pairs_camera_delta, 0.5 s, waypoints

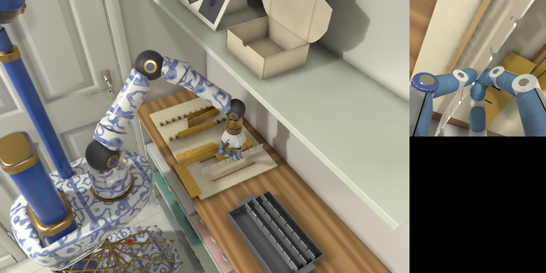R 113 79 1388, 3 69 72, -47 -63 62, 0, tips 0 -10 144, 6 3 143, -5 3 143. Base. Camera 1126, -1 -70 -72

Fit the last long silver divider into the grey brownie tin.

position x=+16 y=+13 z=-94 rotation rx=+0.3 ry=+13.0 rz=+13.9 thumb thumb_x=+0 thumb_y=+11 thumb_z=-6 index index_x=-13 index_y=-7 index_z=-8 middle middle_x=+12 middle_y=-7 middle_z=-8 | base forward=+0 left=+0 turn_left=+0.0
